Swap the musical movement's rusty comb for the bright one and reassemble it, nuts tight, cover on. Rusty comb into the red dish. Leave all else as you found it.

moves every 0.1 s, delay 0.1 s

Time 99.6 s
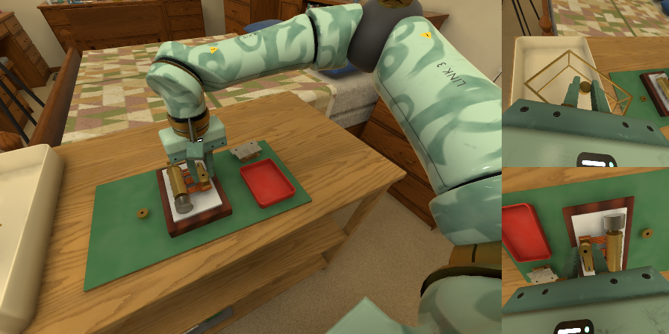C546 R474584327500600500413500450024e545517331 L370559291493557582600500509021e376553178 E469545

R495486495500504500500
R488484489500507500500
R478488479500510500500
R468495470501512500500
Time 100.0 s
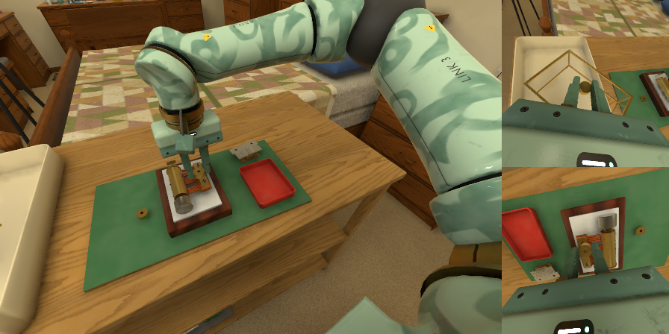C546 R471579325500600500411500455024e543515330 L370559291493557582600500509021e376554178 E469545

R463500466500512500500
R463504466500512500500
R466511468500513501500
R469520470500514501500 L501498499
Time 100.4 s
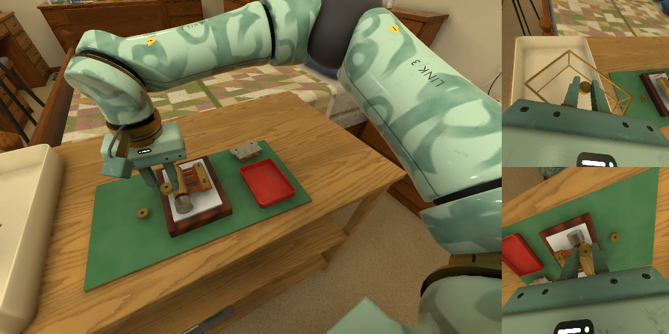C546 R457579312501600500404501471024e527515326 L370559291493557582600500509021e376554178 E469545

R476529476500513501500
R482535482500512501500
R489533489500510501500
R494529494500508501500
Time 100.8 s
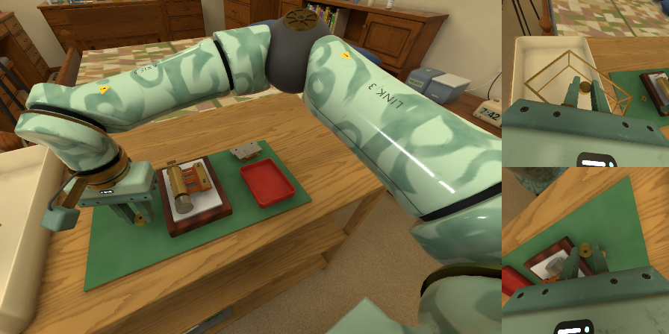C546 R446590302501600500401501490024e514522322 L370559291493557582600500509021e376553178 E469545

R498524497500506501500
R500521499500505500515
R501512500500503500500
hold
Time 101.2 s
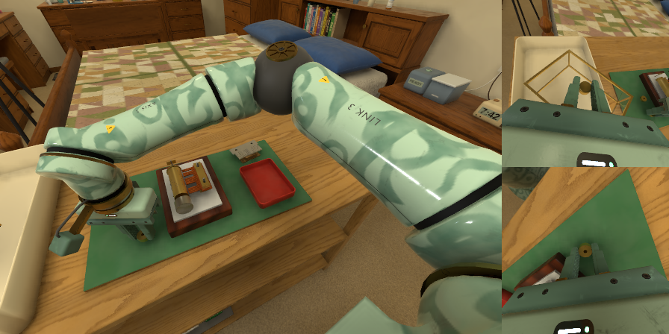C546 R444601300500600500400500500032e511529321 L370559291493557582600500509021e376553178 E469545

hold
hold
hold
R500486500
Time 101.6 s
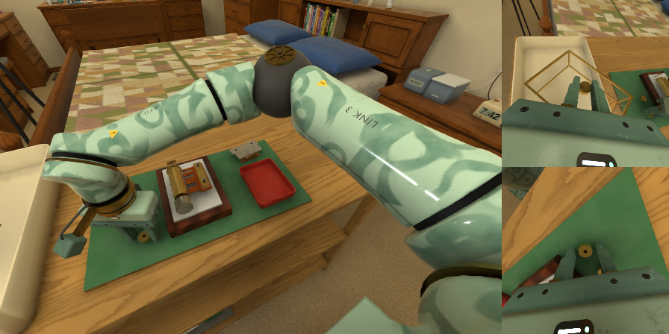C546 R444602300500600500400500501039e511530321 L370559291493557582600500509021e376553178 E469545

R501472501
R505458505
R509453510500502500540
R514460516500513500540
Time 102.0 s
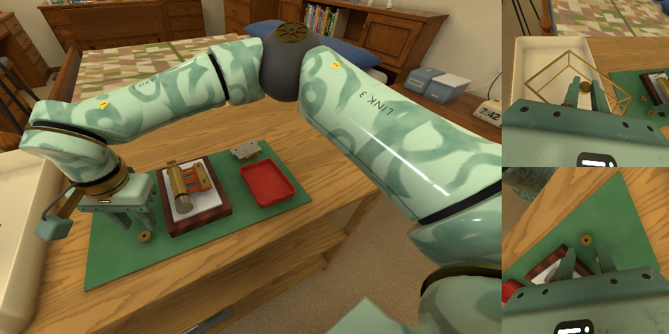C546 R446590302500600500400500501039e513524322 L370559291493557582600500509021e376553178 E469545

R518472522500525500540e521489509
R523484528500533500525
R526492532500536499500
R529497535500537499500
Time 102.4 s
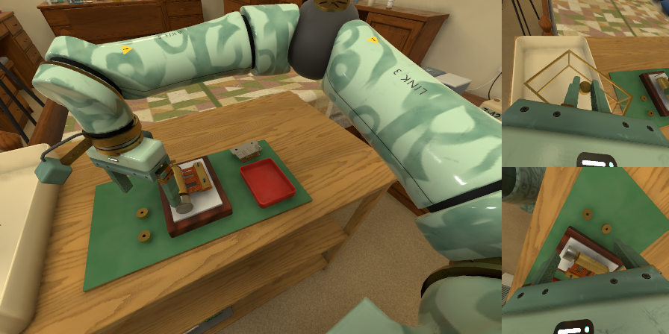C546 R454579311499600500407500538099e523517325 L370559291493557582600500509021e376553178 E469545

R530499536500537500500
R531501536500536500500
R528501534500533499500
R522500526501526499500
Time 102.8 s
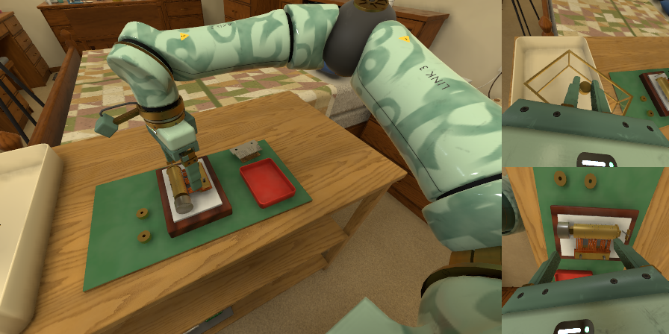C546 R466579327500600499439500579099e537518330 L370559291493557582600500509021e376553178 E469545

R514500517501517500500
R507500508500508500500
R503500502500503500500
hold
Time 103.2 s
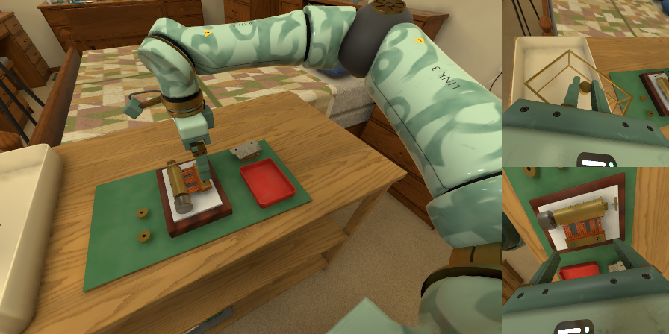C546 R471579333500600500458500591099e543519332 L370559291493557582600500509021e376553178 E469545

R500499499
hold
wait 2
R500507499
R499514499
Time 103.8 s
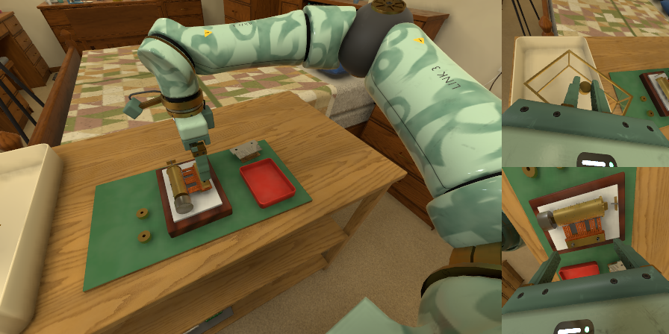C546 R471579333500600500458500591099e543519332 L370559291493557582600500509021e376553178 E469545

R500517499
R500516499
R501513499500499500500
R500509499
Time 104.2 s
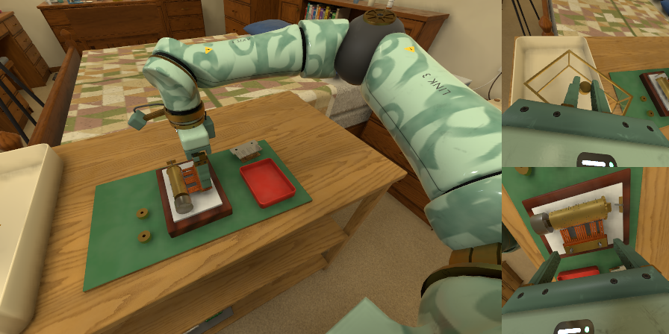C546 R471586333500600500458500591099e543523332 L370559291493557582600500509021e376553178 E469545

R500505499
R500503500
R501501500
hold
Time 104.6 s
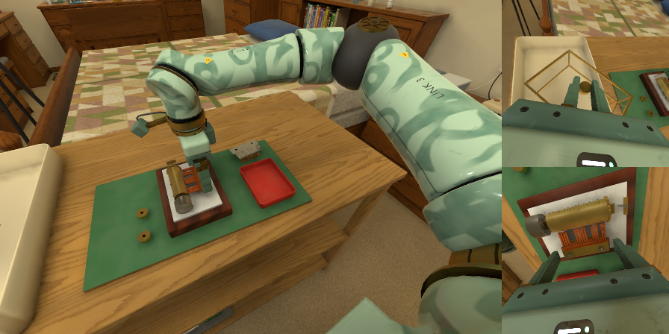C546 R471589333500600500457500590099e542524333 L370559291493557582600500509021e376553178 E469545

R501499499500500500475
hold
hold
R500499500
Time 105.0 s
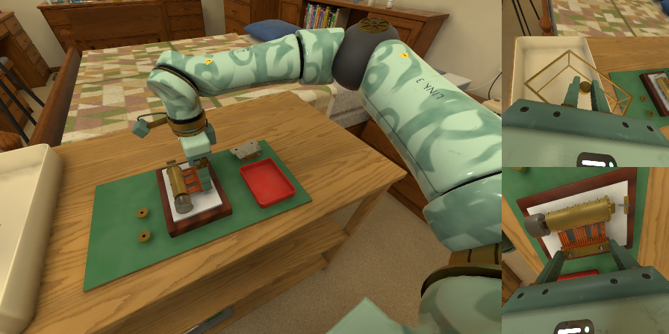C546 R471589333500600500457500590083e542525333 L370559291493557582600500509021e376553178 E469545

hold
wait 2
R500497499
R500495499
R501492499
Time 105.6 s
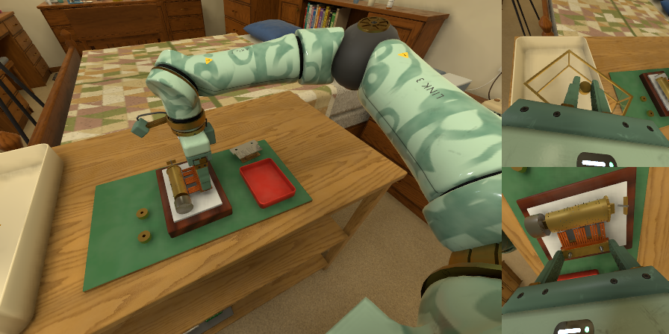C546 R471588333500600500457500590083e542524333 L370559291493557582600500509021e376553178 E469545

R501490500
R501488500
R500487499
R500486499
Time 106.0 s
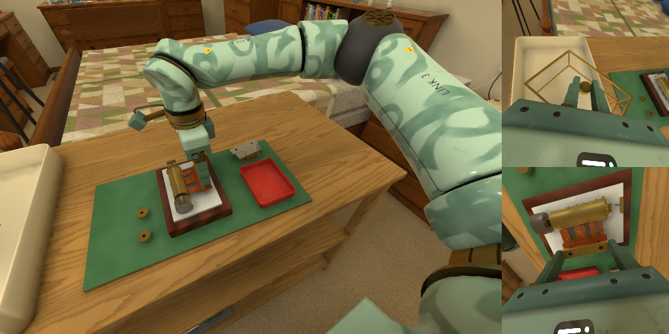C546 R471584333500600500457500590083e543522332 L370559291493557582600500509021e376553178 E469545

R502486500
R511486501
R521488503
R532496505
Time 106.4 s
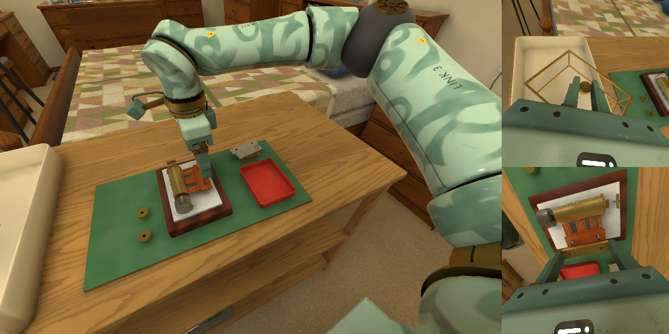C546 R473579333500600500457500590083e544519332 L370559291493557582600500509021e376553178 E469545

R537507506
R530517505
R519523503
R511527501
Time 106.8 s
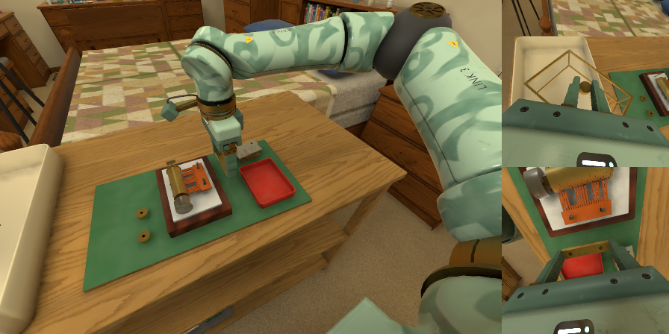C546 R486583336500600500457500590083e557521333 L370559291493557582600500509021e376553178 E469545

R506528500
R503528500
R502528499
R501525499
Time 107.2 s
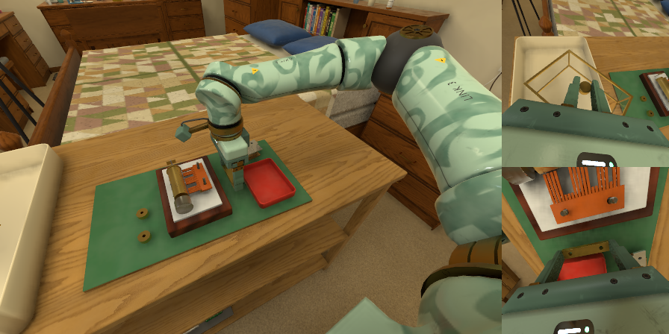C546 R488595336500600500457500590083e559527334 L370559291493557582600500509021e376553178 E469545

R501520499500499501517
R500511499
R500503499500500500500
hold
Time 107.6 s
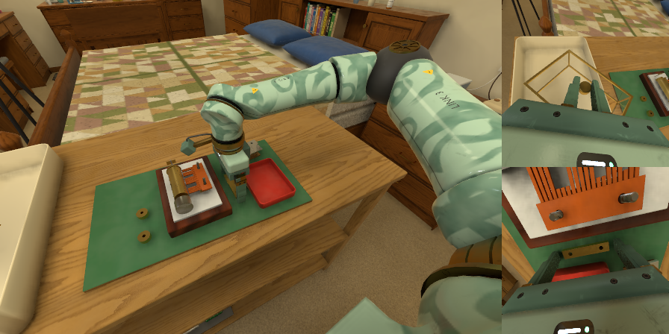C546 R488603336500600500457500590100e559532334 L370559291493557582600500509021e376553178 E469545

hold
hold
R501486500
R500472500
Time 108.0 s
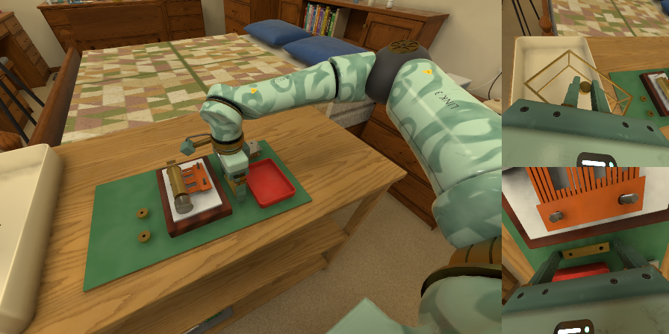C546 R488602336500600500457501590100e559532334 L370559291493557582600500509021e376553178 E469545

R495458499
R488453497501500500506
R474459495
R462469493
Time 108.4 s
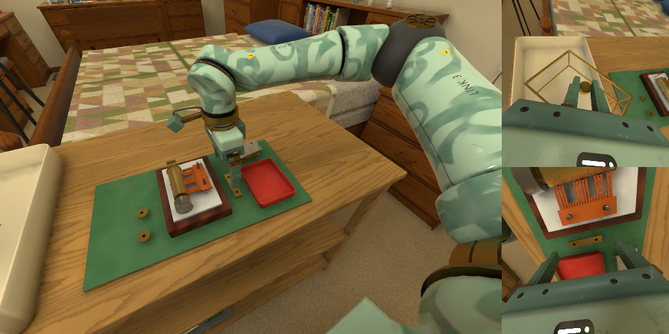C546 R485585335500600501457499590106e558524333 L370559291493557582600500509021e376553178 E469545

R463484493
R472494494
R486499497
R496500499
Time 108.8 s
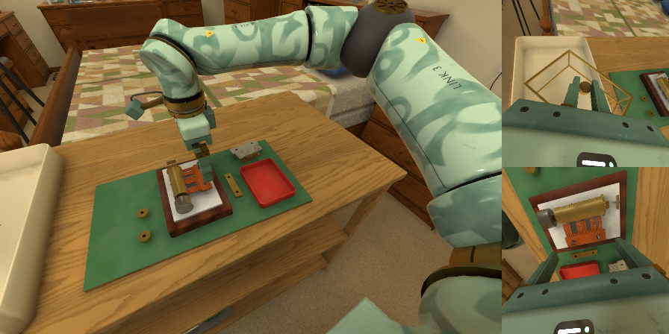C546 R471579333500600500457500590106e544519332 L370559291493557582600500509021e376553178 E469545

hold
hold
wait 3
R501508500500501500500
R501517500
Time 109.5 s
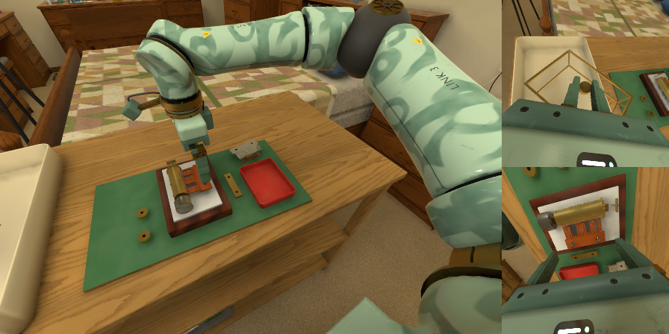C546 R471579333500600500457500590106e543519332 L370559291493557582600500509021e376553178 E469545

R501521500
R501520500
R501515499
R501511499
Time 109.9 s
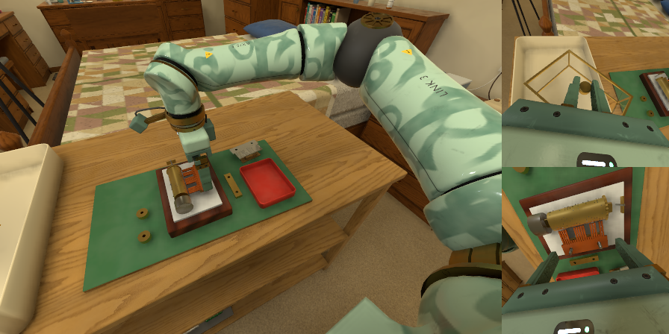C546 R471587333500600500458500591106e543524333 L370559291493557582600500509021e376553178 E469545

R500507499
R500504500
hold
hold
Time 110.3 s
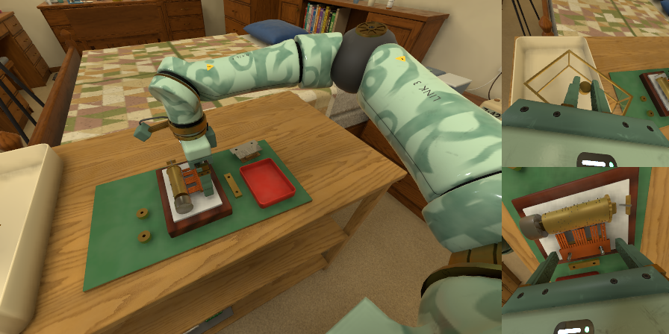C546 R471591333500600500458500591106e542526333 L370559291493557582600500509021e376553178 E469545

R501499499499500500474
hold
hold
hold
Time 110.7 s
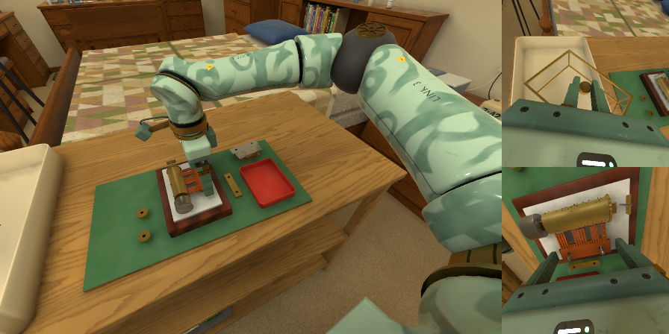C546 R471591333500600499458501591106e542526333 L370559291493557582600500509021e376553178 E469545

hold
hold
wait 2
R500498499
R500495499
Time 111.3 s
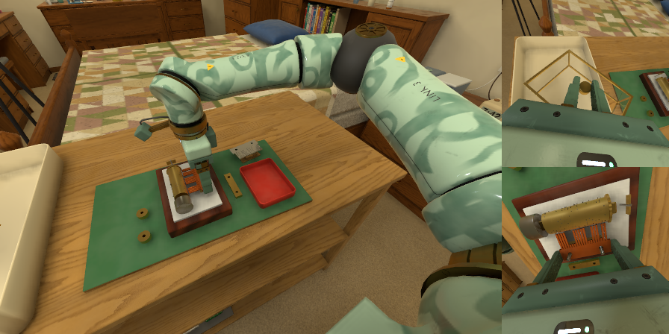C546 R471591333500600499458501591089e542526333 L370559291493557582600500509021e376553178 E469545

R501491500
R501488500
R500486500
R500484499
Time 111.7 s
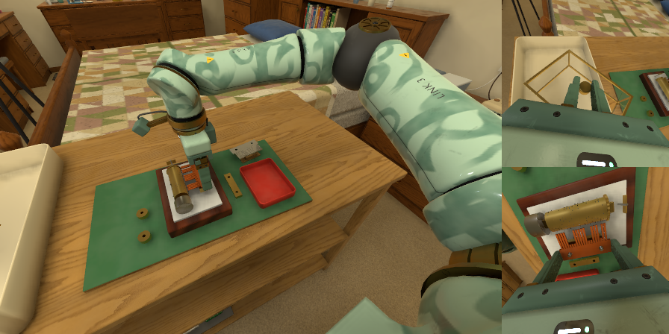C546 R471588333500600499458501591089e543525333 L370559291493557582600500509021e376553178 E469545

R501483499
R503483500
R512484501
R523486502
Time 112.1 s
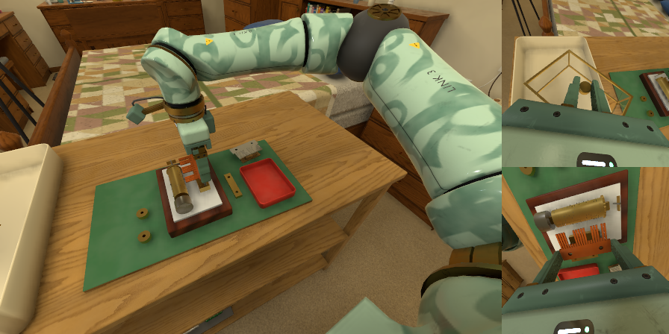C546 R472581333500600499458501591089e543521332 L370559291493557582600500509021e376553178 E469545

R539491505
R551499506
R556507507
R554515506
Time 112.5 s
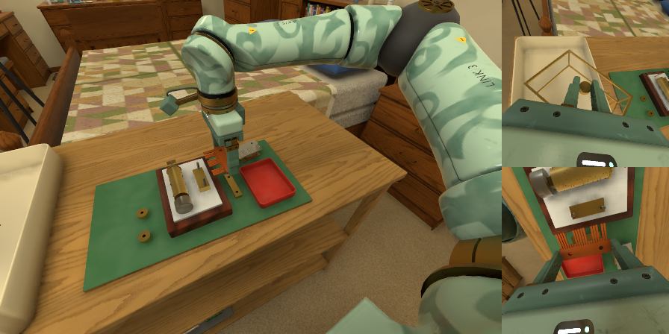C546 R489579335499600500458500591089e558519332 L370559291493557582600500509021e376553178 E469545

R550522506
R546525505
R536522503
R525516502
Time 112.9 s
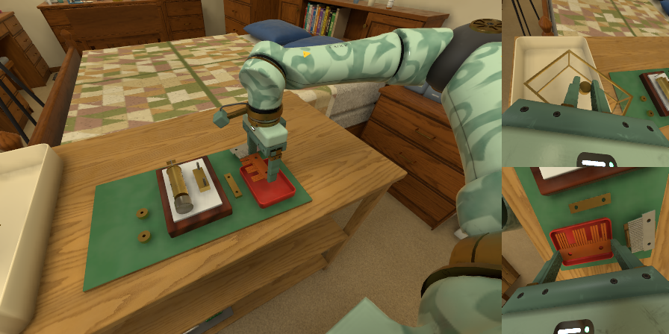C546 R509588338500600500458500591089e578524330 L370559291493557582600500509021e376553178 E469545

R512508501
R504502500
hold
hold
hold
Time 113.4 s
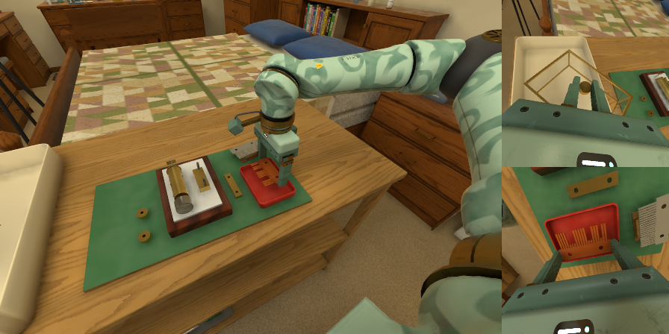C546 R513592339500600500458501591089e584527328 L370559291493557582600500509021e376553178 E469545

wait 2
R501504500
R501510501
R501513501
R501513501
R501513500
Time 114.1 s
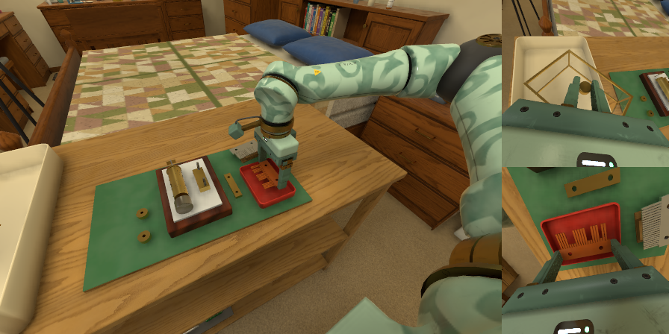C546 R514595339500600499458501591089e584529328 L370559291493557582600500509021e376553178 E469545

R500513499
R500510499
R500507499
R500504499
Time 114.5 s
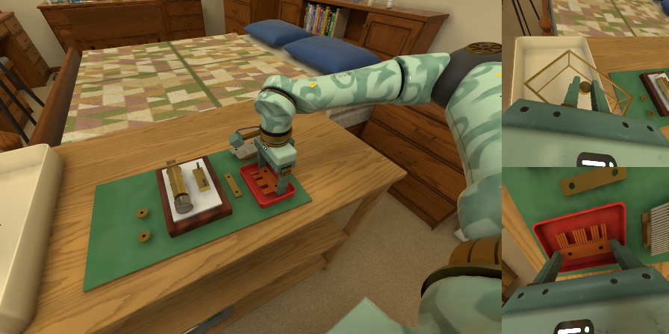C546 R514601339500600499458501591089e583531329 L370559291493557582600500509021e376553178 E469545

R501502499500501500510
R501501500500501500506
hold
hold
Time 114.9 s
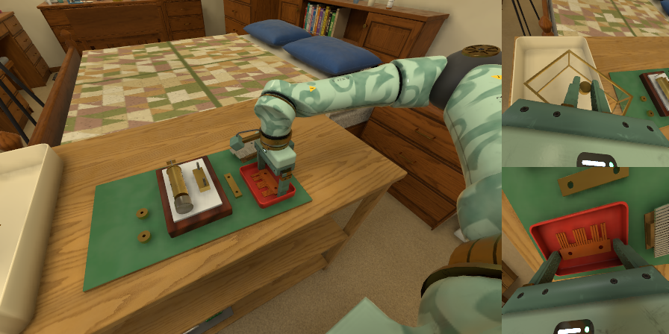C546 R514602339500600500459501591095e583532329 L370559291493557582600500509021e376553178 E469545

R500499499
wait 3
R500486501
R498472503500502500511
R494469511501514500500
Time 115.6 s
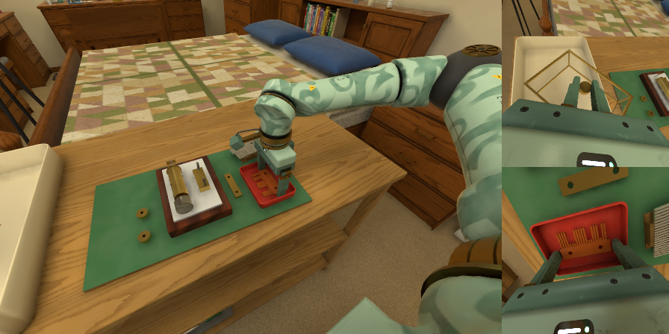C546 R514601339500600499459501591095e583531329 L370559291493557582600500509021e376553178 E469545

R488476521500527500500
R483486531500538500500
R480495535500544500500
R479500536501547500500e471501508
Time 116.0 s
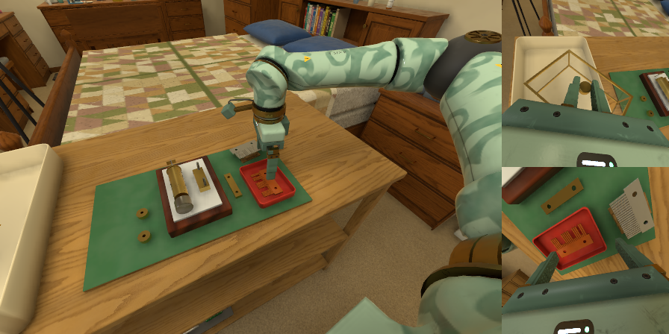C546 R509590348500600499492501600106e578528330 L370559291493557582600500509021e376553178 E469545

R479501537501547500500
R479501537501547500500
R480501535501544500500
R485501527501534500500
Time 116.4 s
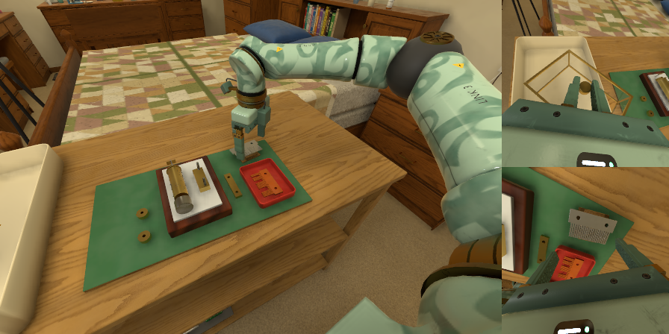C546 R500590363500600499557501582106e565529334 L370559291493557582600500509021e376553178 E469545

R491501518501522500500
R496500509501511500500
R499500503501504500500
hold
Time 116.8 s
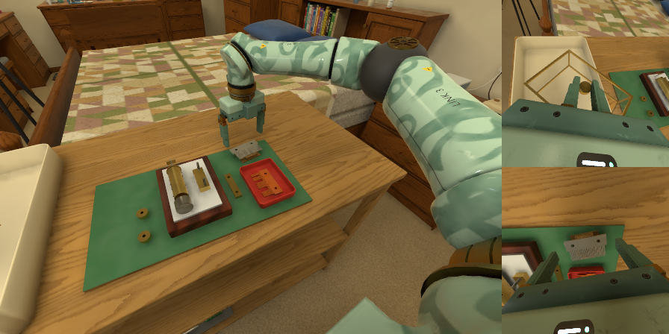C546 R495591371500600499582500557106e557531334 L370559291493557582600500509021e376553178 E469545

hold
hold
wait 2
R501506499500500500496
R502513498
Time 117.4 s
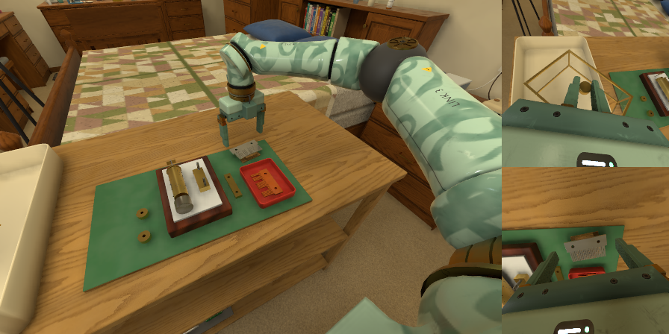C546 R495591372500600500583500556106e557531335 L370559291493557582600500509021e376553178 E469545

R502516498
R501514498501501501500
R500511499
R501508499
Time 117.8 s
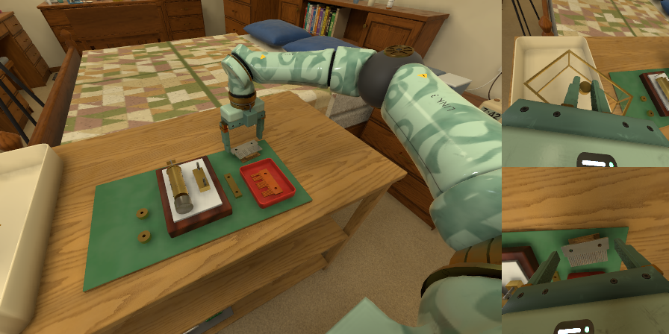C546 R496597371500600500583500556102e558534335 L370559291493557582600500509021e376553178 E469545

R501505500
hold
R500501500
R500500499500500500478
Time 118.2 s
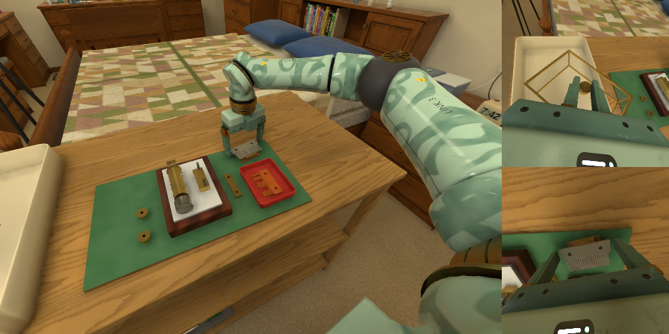C546 R496600371500600500583500555102e558535335 L370559291493557582600500509021e376553178 E469545

hold
hold
hold
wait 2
R500486498
